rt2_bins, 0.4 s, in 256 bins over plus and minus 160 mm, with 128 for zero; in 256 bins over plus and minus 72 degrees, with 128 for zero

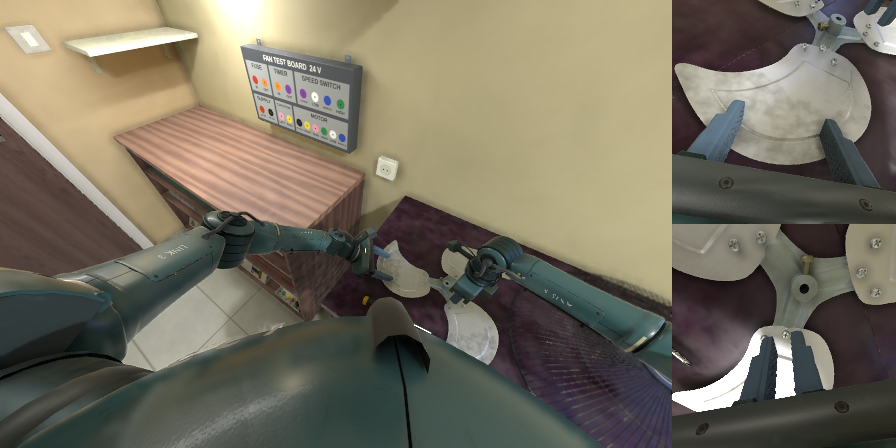R 427 -259 797, 1 0 -100, 76 -64 0, 15. L 503 -68 767, 12 -82 -55, -99 -14 0, 72. Base. Head 11 49. Camera 103 16 1394, 65 13 -75, 20 -98 0

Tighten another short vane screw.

0 148 168 128 128 128 195 221 128 128 128 128 128 128 87 128 128 128 128 128
